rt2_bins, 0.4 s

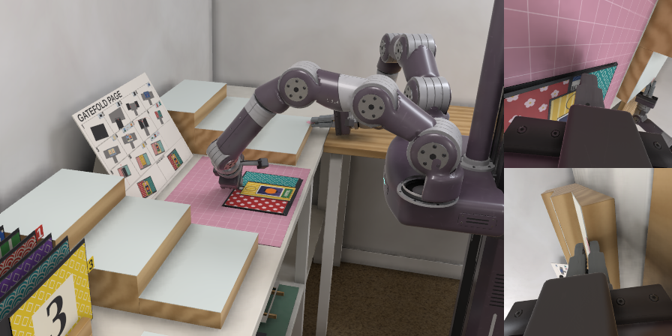R 400 -546 42, 99 -1 -17, -17 1 -99, 8. L 549 -39 26, 3 -74 -67, 2 -67 74, 0. Base. Camera 190 1340 713, 21 -89 -41, -97 -23 2

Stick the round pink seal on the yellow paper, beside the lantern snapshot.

0 128 129 140 128 128 128 235 128 129 120 128 128 128 255 128 128 128
